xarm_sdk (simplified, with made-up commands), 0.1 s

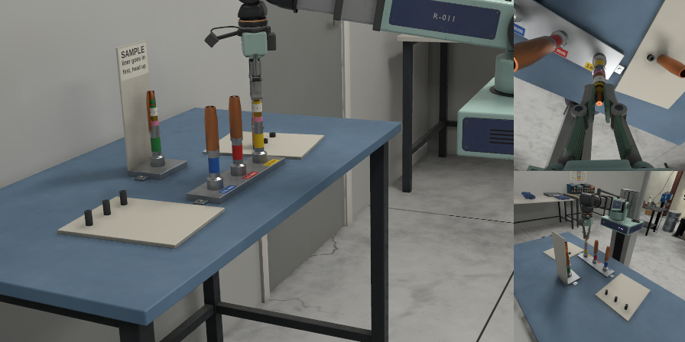R 605 166 1016, 0 0 -100, 50 -86 0, 11. Camera -205 1782 1388, 43 -85 -29, -90 -44 -5
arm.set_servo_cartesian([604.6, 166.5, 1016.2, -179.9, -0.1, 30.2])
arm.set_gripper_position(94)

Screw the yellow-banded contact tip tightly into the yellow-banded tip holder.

arm.set_servo_cartesian([604.4, 166.6, 1017.3, -179.8, -0.1, 30.3])
arm.set_gripper_position(227)
